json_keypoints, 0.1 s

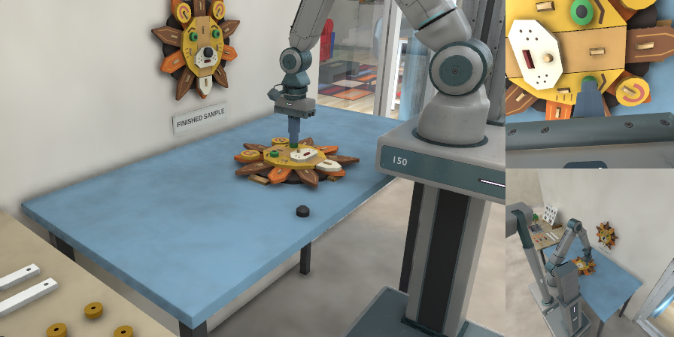R 105 -406 879, 0 0 -100, -2 -100 0, 0. Base. Camera 1110 276 1302, -71 -59 -39, -64 77 -1
{"arm": {"points": [104.9, -406.5, 998.9, 105.0, -396.3, 879.0, 104.6, -416.3, 878.9]}, "base": [0.0, 0.0, 0.000]}

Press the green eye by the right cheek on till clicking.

{"arm": {"points": [104.9, -406.5, 988.9, 105.0, -396.2, 868.9, 104.6, -416.2, 868.9]}, "base": [0.1, 0.0, 0.000]}
